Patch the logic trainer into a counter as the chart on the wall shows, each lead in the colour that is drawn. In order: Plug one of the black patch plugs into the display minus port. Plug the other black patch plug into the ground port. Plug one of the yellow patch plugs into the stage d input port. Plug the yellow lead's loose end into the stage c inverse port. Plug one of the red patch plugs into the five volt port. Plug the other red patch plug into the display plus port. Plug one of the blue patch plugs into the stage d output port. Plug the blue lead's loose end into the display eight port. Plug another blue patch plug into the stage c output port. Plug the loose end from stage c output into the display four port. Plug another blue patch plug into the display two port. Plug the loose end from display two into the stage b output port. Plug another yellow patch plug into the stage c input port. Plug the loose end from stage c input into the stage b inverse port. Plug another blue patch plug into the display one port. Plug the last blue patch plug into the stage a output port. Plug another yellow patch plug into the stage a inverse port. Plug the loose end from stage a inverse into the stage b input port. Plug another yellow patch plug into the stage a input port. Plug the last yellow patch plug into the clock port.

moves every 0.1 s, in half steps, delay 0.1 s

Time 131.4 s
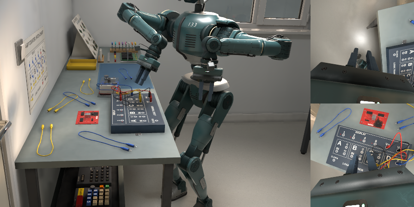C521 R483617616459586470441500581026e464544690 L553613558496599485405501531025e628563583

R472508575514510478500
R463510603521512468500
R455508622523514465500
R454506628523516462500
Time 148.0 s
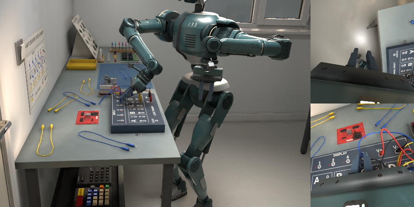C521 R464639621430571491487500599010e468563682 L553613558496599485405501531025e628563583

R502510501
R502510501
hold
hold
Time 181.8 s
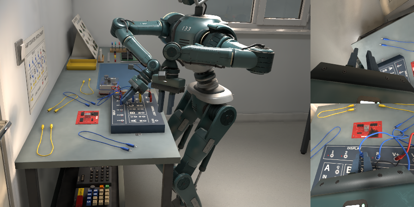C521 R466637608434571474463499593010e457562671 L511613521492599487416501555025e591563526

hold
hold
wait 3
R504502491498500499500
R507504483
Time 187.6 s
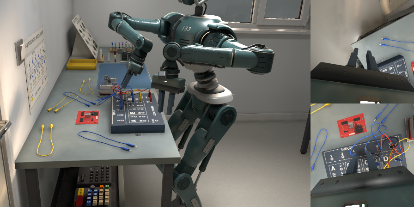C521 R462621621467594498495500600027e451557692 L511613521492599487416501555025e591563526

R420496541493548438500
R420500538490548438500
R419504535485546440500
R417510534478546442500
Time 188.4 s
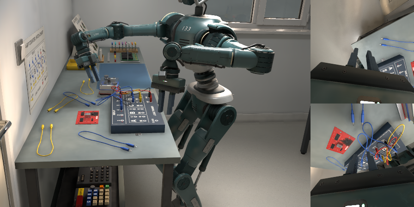C521 R425628637546582466561499579027e450577712 L511613521492599487416501555025e591563526

R441598516478528476500
R463594509486518486500
R482574502491510492500
R493550500
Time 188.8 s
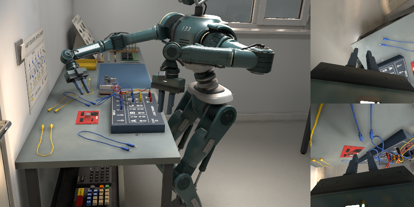C521 R417645640550571450572498569027e452589704 L511613521492599487416501555025e591563526

R497526498
R498510499
hold
hold
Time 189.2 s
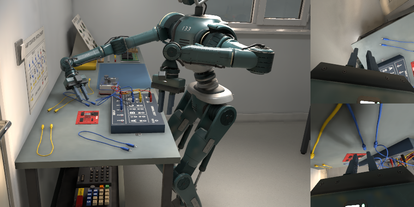C521 R416650640550570449573498569027e453591701 L511613521492599487416501555025e591563526

R500500500
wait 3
R504504501499500502500
R507508500
R509508501
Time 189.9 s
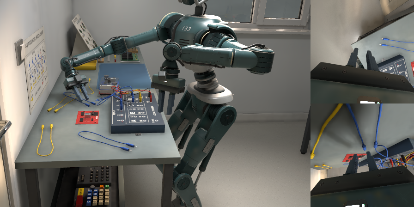C521 R417651640550570449573499569027e453591703 L512613521492599487416501555025e591563526

R509508501
R509508501501500503500
R509508501
R507510500499498502500
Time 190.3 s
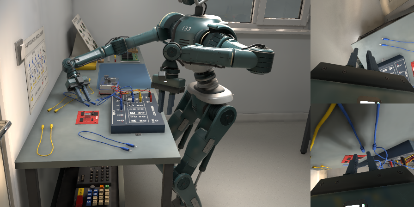C521 R419652640549571449573500569027e453592706 L511613521492599487416501555025e591563526

R502512501
R500512500500500500500
R500512500
R500512500
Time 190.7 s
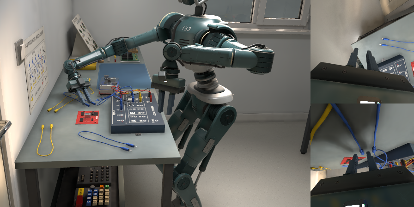C521 R419655640549571449572500569027e454593706 L511613521492599487416501555025e591563526

R500512500
R500512500
R500512500
R500500500
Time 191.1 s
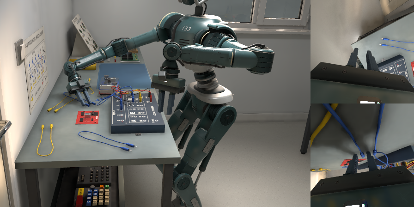C521 R419656640549571449572500569027e454594704 L512613521492599487416501555025e591563526

hold
hold
hold
hold
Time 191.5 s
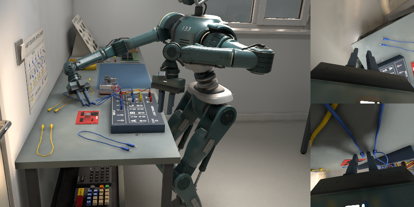C521 R419656640549571449572500569027e454594705 L512613521492599487416501555025e591563526

hold
R500500500500500500474
hold
hold
hold
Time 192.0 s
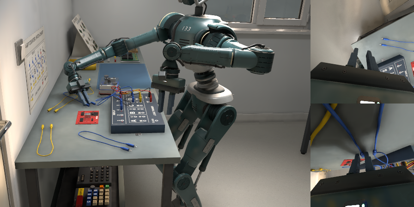C521 R419656640549571449572500569010e454594705 L512613521492599487416501555025e591563526

hold
hold
R500492500
R500474500
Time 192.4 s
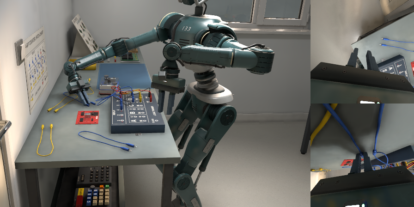C521 R420656640549571449572500569010e454594705 L511613521492599487416501555025e591563526

R503444499502498501500
R509408497507492504500
R523386491511484512500
R542380484519472522500
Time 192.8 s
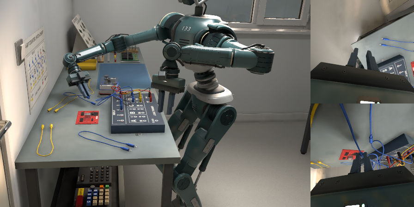C521 R421639639548575454568501573010e451585712 L511613521492599487416501555025e591563526

R559394477527462532500
R570414467529454543500
R577436460527448549500
R582458456525446553500
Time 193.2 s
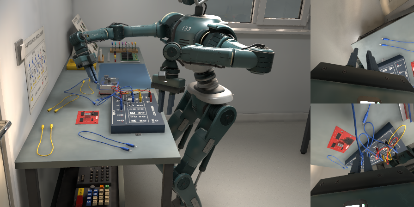C521 R435620632533593484542501591010e449570709 L512613521492599487416501555025e591563526

R581476450518446555500
R581488446515446558500
R581494443507446558500
R580498440502446559500
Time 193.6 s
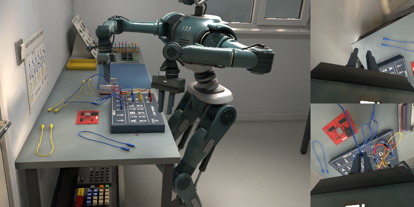C521 R451616621495600500504500600010e450560696 L512613521492599487416501555025e591563526

R580500438496446557500
R578504437488446557500
R574510436482448556500
R567520439478448555500
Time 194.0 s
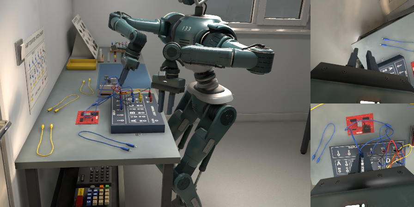C521 R468617608457589484465501594010e454555681 L512613521492599487416501555025e591563526

R553544446478452548500
R533584462480462534500
R504600472486476522500
R472584467
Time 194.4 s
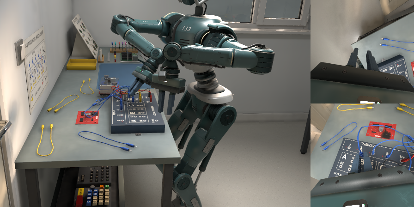C521 R476631599443571459441500581010e458561670 L512613521492599487416501555025e591563526

R455550463
R459524471
R473506482
R488500492
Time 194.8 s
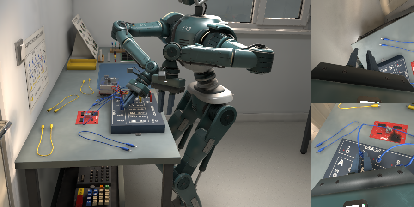C521 R468638593443571458440500580010e458565669 L511613521492599487416501555025e591563526

hold
hold
hold
hold
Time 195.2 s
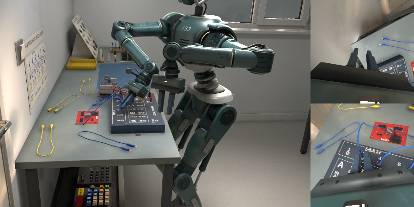C521 R468638593443571458440500580010e458565669 L512613521492599487416501555025e591563526

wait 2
R501504496
R504508491
hold
R502504497
R498504499
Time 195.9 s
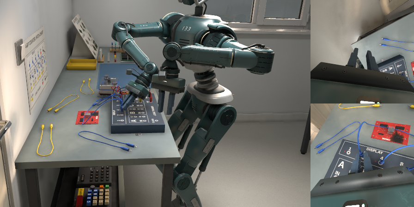C521 R468639591443571458440500580010e459566668 L512613521492599487416501555025e591563526

R500506500
R500508500
R500510500
hold
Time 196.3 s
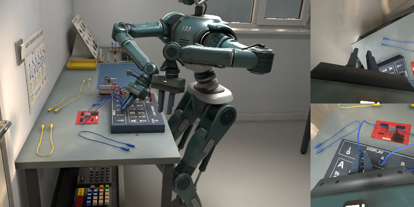C521 R468641591443571458440500580010e459567668 L512613521492599487416501555025e591563526

hold
hold
R500504500
R500506500
R500510500
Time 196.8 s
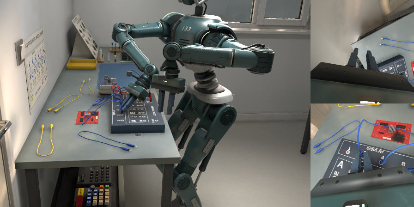C521 R468641591443570458440500580010e459567668 L512613521492599487416501555025e591563526

R500514500
R500516500
R502516501
R502520501
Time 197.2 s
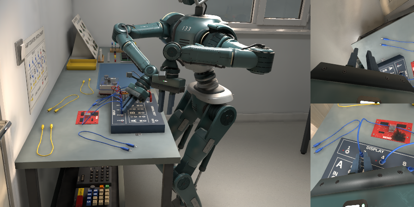C521 R468642591442570458440500580010e460568667 L512613521492599487416501555025e591563526

R502522501
R502524501
R502524501
R503530502
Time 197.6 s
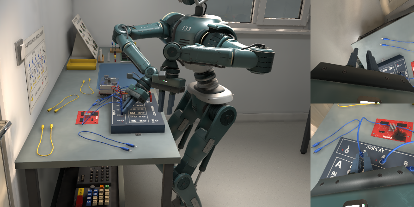C521 R468643591442569457441500580010e460569667 L512613521492599487416501555025e591563526

R498502499500500500500
R500502500503500495500
hold
hold
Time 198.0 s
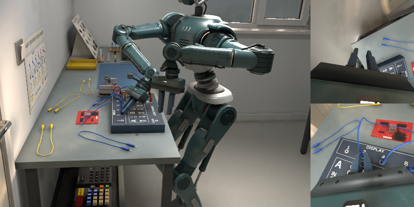C521 R468644591442570458441500581010e460569667 L511613521492599487416501555025e591563526

hold
hold
R500502500500498500516
R502502501501498498500
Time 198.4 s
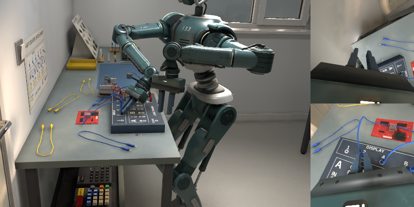C521 R468644591442570457440500580015e460569667 L512613521492599487416501555025e591563526

hold
R500500500501500498500
R500500500
R507492504
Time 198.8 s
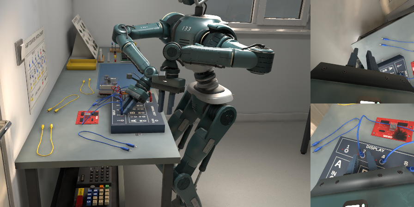C521 R468644592443571458440500580026e460569667 L512613521492599487416501555025e591563526

R517478514
R531454533501502498500
R542430552501504498500
R527418578503510495500
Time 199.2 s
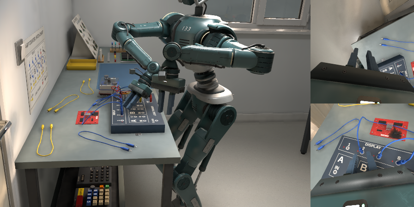C521 R474635598443571458441500581026e458563670 L511613521492599487416501555025e591563526

R493420601508518488500
R462434619510526485500
R449452627511528483500
R445468634509528482500
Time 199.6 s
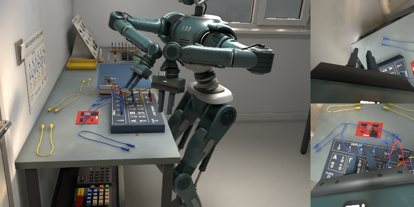C521 R469621621445579471454500589026e452553689 L511613521492599487416501555025e591563526

R444480635509528482500
R444488638508528481500
R445494637508528481500
R445496637506528480500
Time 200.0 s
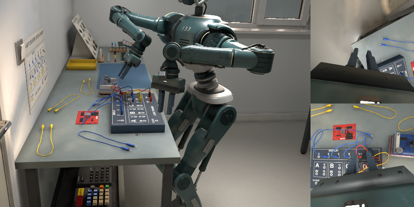C521 R458618649452586486472500596026e452550721 L511613521492599487416501555025e591563526

R446498635506528480500
R448498636504528479500
R448498633503528481500
R446496632502526482500
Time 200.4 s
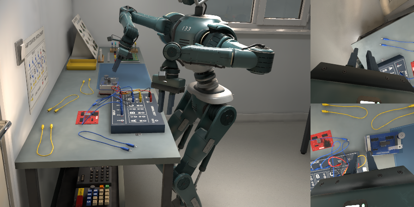C521 R447617677463593497491500600026e465555753 L512613521492599487416501555025e591563526

R446494632502526482500
R447492630501526481500
R448490629501526481500
R453488618499522483500
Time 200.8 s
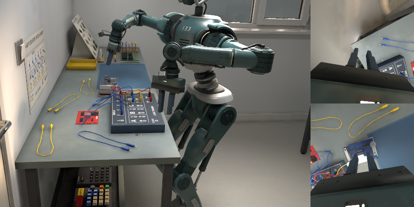C521 R436616704476597503510500600026e482561770 L512613521492599487416501555025e591563526

R458486599499518487500
R469488573498514492500
R480492549499510494500
R489496524
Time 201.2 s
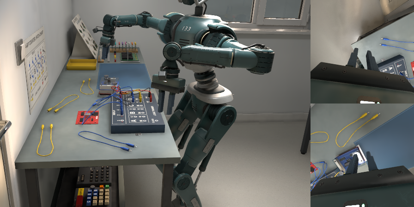C521 R429614721484599503520500598026e489564775 L512613521492599487416501555025e591563526

R494498508503502499500
hold
hold
hold
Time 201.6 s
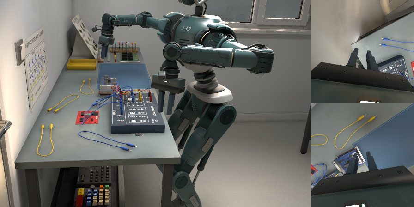C521 R429613722484599505521499598026e488564774 L512613521492599487416501555025e591563526

B500501498
R500500500 B499505491
B497510482
B496515473
B495520464
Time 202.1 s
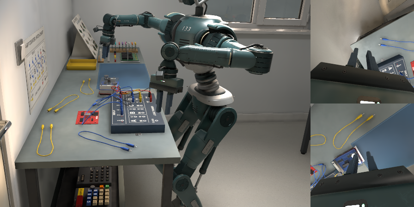C521 R432613724484599505525499597026e496564775 L508613521492599487418501558025e587563522

B494524456
B493528449
B493532444
B492535438
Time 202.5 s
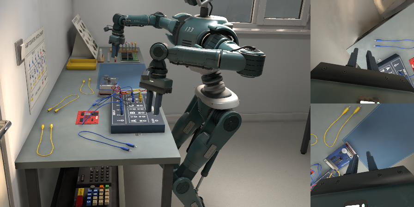C521 R448613732485599507537499593026e520564773 L497613520490599488427501568025e574563510

B492537434
B492538432
B492539429
B492539429
